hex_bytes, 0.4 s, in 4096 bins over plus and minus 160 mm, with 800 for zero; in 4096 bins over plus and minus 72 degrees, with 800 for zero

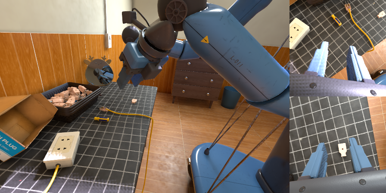R -37 206 732, 8 87 49, 99 0 -16, 42. L -36 124 377, -41 76 50, 78 0 63, 36. Camera 879, 3 40 91, 100 -7 0

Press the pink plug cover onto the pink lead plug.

71D80898B8008008008CD6D980295B8008008009D3
